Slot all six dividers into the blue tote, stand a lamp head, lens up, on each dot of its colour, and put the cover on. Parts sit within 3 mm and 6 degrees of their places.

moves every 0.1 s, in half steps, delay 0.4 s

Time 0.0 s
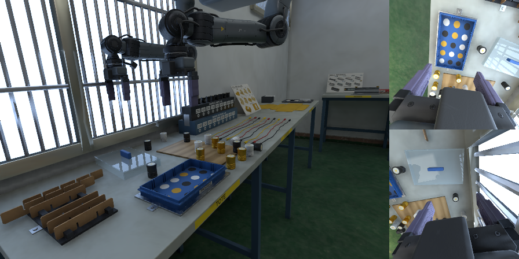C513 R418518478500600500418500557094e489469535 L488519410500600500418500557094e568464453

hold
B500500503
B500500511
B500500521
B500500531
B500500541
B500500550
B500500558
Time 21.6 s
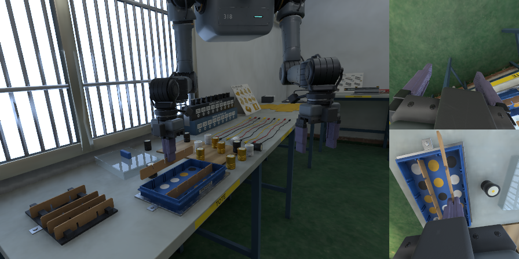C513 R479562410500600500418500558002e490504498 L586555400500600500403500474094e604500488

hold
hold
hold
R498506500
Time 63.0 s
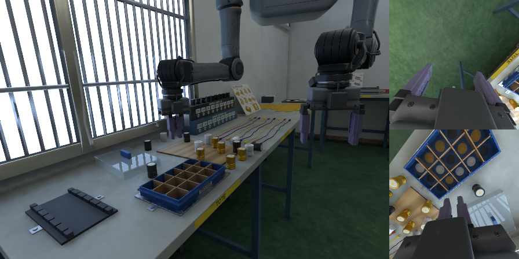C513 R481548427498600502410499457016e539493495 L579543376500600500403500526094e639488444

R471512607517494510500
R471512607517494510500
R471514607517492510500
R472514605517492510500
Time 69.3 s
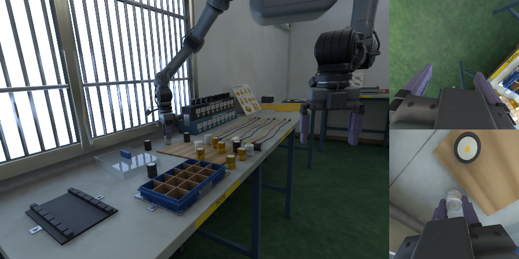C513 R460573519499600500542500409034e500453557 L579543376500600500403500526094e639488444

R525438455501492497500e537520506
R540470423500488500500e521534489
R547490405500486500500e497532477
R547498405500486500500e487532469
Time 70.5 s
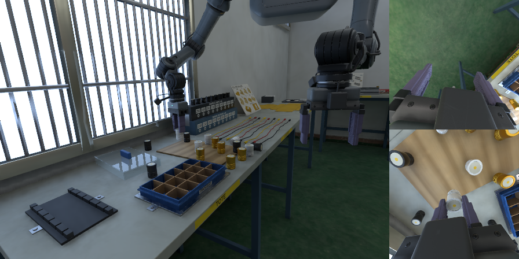C513 R480557480500600500560500420034e500461550 L579543376500600500403500526094e639488444

R547500405500486500500e449512407
R548502407500486500500e456510399
R551502408499484498500e467508394
R550500406499484498500e477506391
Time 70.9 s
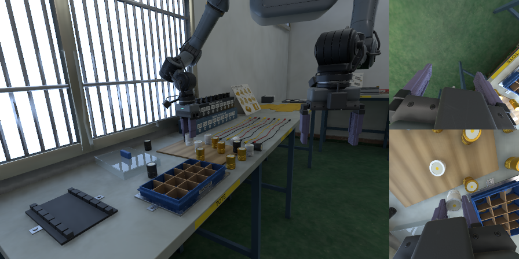C513 R492557459500600500568500427034e495470534 L579543376500600500403500526094e639488444

R548500407500486500500e485504389
R545500415500488500500e492500395
R534500436499490498500e495494420
R522500459499494498500e498492449
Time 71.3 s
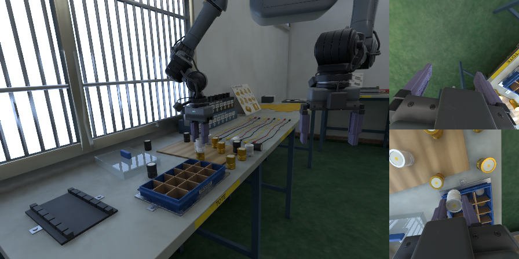C513 R503558438500600500576500435034e486473512 L579543376500600500403500526094e639488444

R509500481e498496475
R504500494500498500500
R501500502
hold
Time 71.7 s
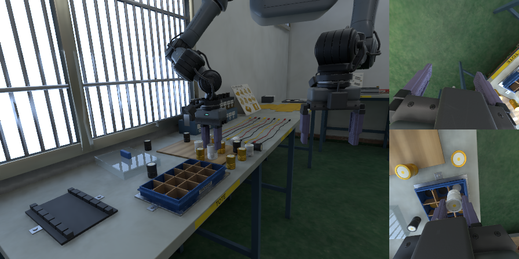C513 R512558421500600500581500442034e484473490 L579542376500600500403500526094e639488444

R500502500
R498512501
R498526501
R500544500
R500554500
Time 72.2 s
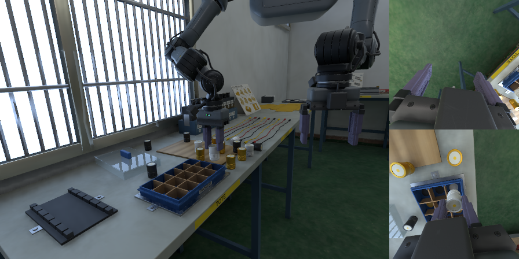C513 R513558420500600500582500443034e484472486 L579543376500600500403500526094e639488444

R501546502
R498532501498502501510
R500520500
R502510499500500500500
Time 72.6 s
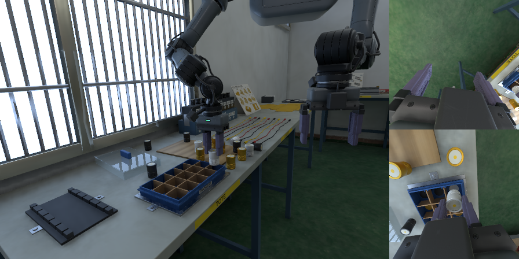C513 R512564420500600500582500443034e485473486 L579543376500600500403500526094e639488444

R502504499
hold
R498500501
hold
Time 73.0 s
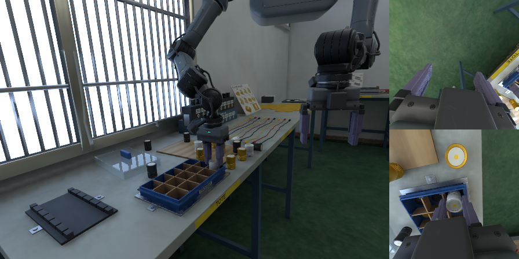C513 R512572420500600500582500442034e487475486 L579543376500600500403500526094e639488444

hold
hold
R500484500
R497466503500502500510
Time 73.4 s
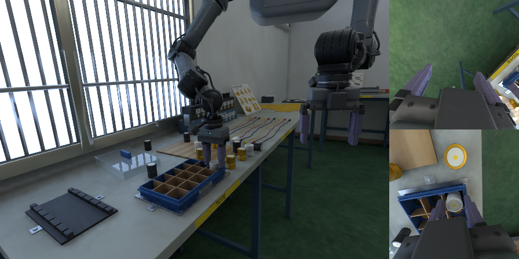C513 R512572420500600500582500442044e487475486 L579543376500600500403500526094e639488444

R479458522502512504500
R458460545503524507500
R442476563505532511500
R434492570505538513500
R433500573505540513500
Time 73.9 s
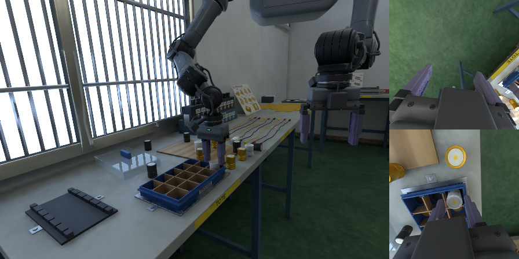C513 R512568420500600500581500442044e486474487 L579543376500600500403500526094e639488444

R431500574505540513500e483478553
R432500576505540513500
R432500576503540514500
R433500573502540514500
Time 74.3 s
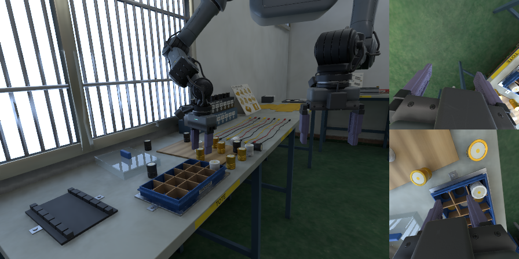C513 R500563433493600503565507425054e480469497 L579543376500600500403500526094e639488444

R433500573500540515500
R431500574499538518500
R431498574499538518500
R433498575501538517500
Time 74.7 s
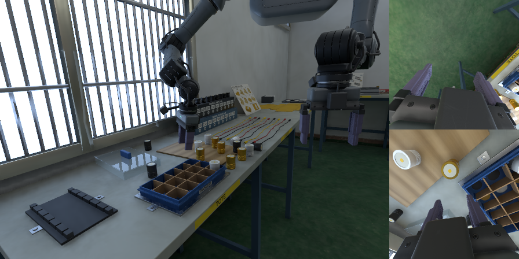C513 R485563449484598510538515409054e475463508 L579543376500600500403500526094e639488444

R433500575501538517500
R433500573497538519500
R431498574495536519500
R431498574493536520500
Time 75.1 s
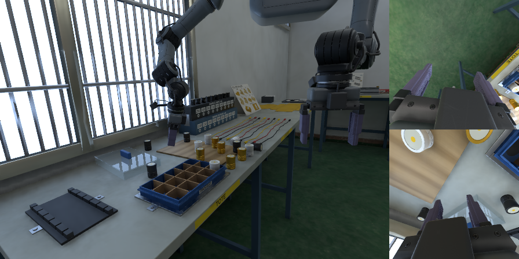C513 R469562466476596515506517402054e471454517 L579543376500600500403500526094e639488444

R433500573493536520500
R436500572495536519500e498478520
R439498568495534519500e501484519
R454498551495524515500
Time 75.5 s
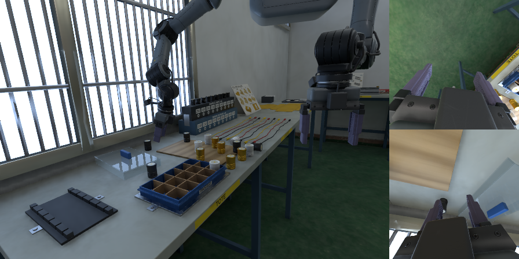C513 R454562482468592521475514404054e467446523 L579543376500600500403500526094e639488444

R470498532497514510500
R486500514500508504500
R497500503
hold
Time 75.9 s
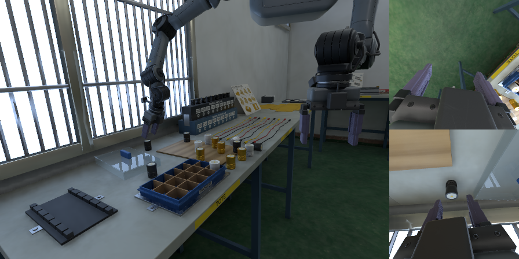C513 R439562498461588527449503414054e466440528 L579543376500600500403500526094e639488444

hold
R518500501496506502500
R538502502492514501500
R567504505487524499500
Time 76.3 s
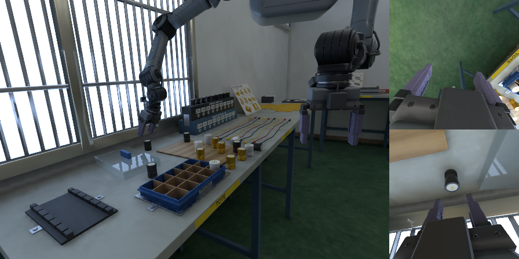C513 R435562502459587529443500418054e466439528 L579543376500600500403500526094e639488444

R589502507482532499500
R600502506480536498500
R602504506480536498500
R602504506480538498500
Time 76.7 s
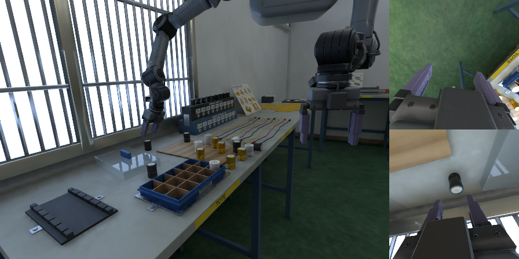C513 R440562503461588528436496423054e467439530 L579543376500600500403500526094e639488444

R604502505480538498500
R604502505481538497500
R604504507483540496500
R602504506483540496500
